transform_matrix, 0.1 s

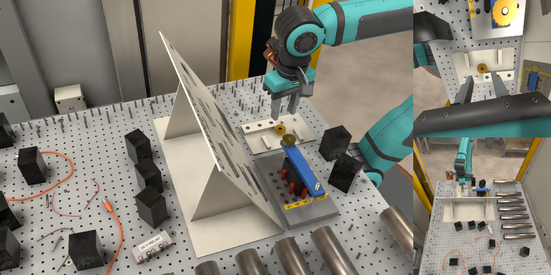R 308 -107 80, 0 1 -100, 99 -15 0, 40. Base. Camera 857 377 726, -38 -58 -72, -83 55 0
matrix: 0.149 0.989 -0.002 0.308 0.989 -0.149 0.008 -0.107 0.008 -0.003 -1.000 0.080; gripper: 0.040
base: 0.000 0.000 0.000

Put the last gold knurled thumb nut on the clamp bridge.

matrix: -0.038 0.999 0.004 0.308 0.999 0.038 0.007 -0.106 0.007 0.004 -1.000 0.050
